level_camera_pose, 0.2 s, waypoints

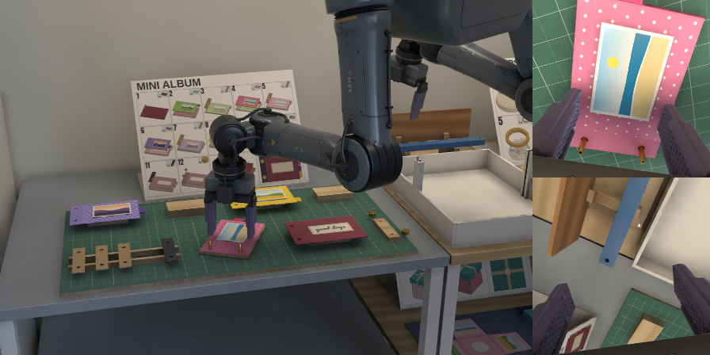R 328 510 1735, -13 98 12, 70 18 -69, 94. L -78 661 1349, 0 100 0, 97 0 -23, 74. Base. Camera 702, 0 37 93, 100 1 0
R582627684487598512570518431094 L480665587500600500597500477074 B500500500

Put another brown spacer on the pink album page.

L478661586500600500598500480035
